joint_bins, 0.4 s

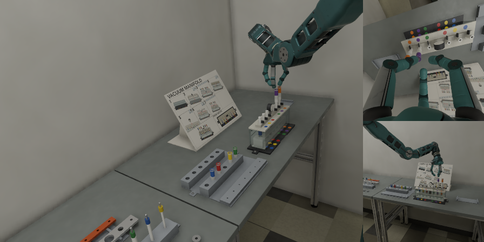R joints 9 44 62 -42 -107 -94, 576 -148 247, 0 0 -100, 29 96 0, 27, tips 0 -22 153, 19 11 152, -19 11 152. Torso joints 828. Base. Camera -405 653 674, 86 -29 -41, -38 -91 -15

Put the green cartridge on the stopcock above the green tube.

97 93 177 124 110 126 46 128 128 128 128 128 128 128 128 128 128 128 128 128
